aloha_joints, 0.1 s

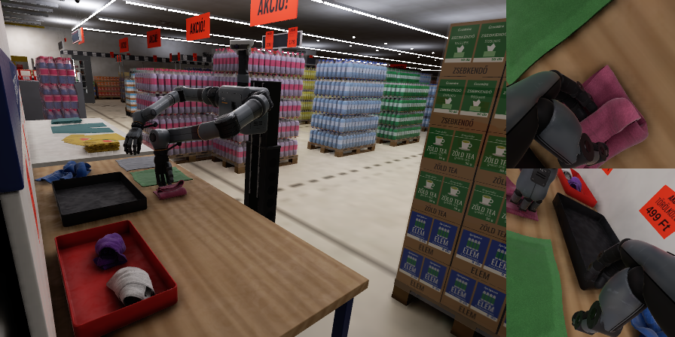R joints 49 84 -64 111 105 -29 -26, 576 -243 131, 11 13 -99, 62 77 17, 45, tips 17 16 124, 26 78 125, 6 78 124, -15 78 121. L joints 65 37 -79 94 69 -88 -20, 527 115 54, 1 74 -67, 1 67 74, 44, tips 17 -17 123, 26 -77 125, 6 -77 125, -15 -77 121. Torso joints 675. Base. Camera 1008 1384 537, -58 -76 -29, -80 60 4
[1.130, 0.653, -1.371, 1.637, 1.199, -1.530, -0.357, 0.46, 0.017, -0.017, 0.123, 0.026, -0.077, 0.125, 0.006, -0.077, 0.125, -0.015, -0.077, 0.121, 0.859, 1.469, -1.110, 1.933, 1.827, -0.498, -0.453, 0.47, 0.017, 0.016, 0.124, 0.026, 0.078, 0.125, 0.006, 0.078, 0.124, -0.015, 0.078, 0.121, 0.675, 0.000, 0.000, 0.000]

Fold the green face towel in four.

[1.126, 0.667, -1.361, 1.649, 1.202, -1.521, -0.362, 0.55, 0.016, -0.012, 0.123, 0.027, -0.081, 0.124, 0.006, -0.080, 0.125, -0.016, -0.082, 0.121, 0.859, 1.469, -1.110, 1.933, 1.827, -0.497, -0.452, 0.47, 0.017, 0.016, 0.124, 0.026, 0.077, 0.125, 0.006, 0.078, 0.124, -0.015, 0.078, 0.121, 0.675, 0.000, 0.000, 0.000]
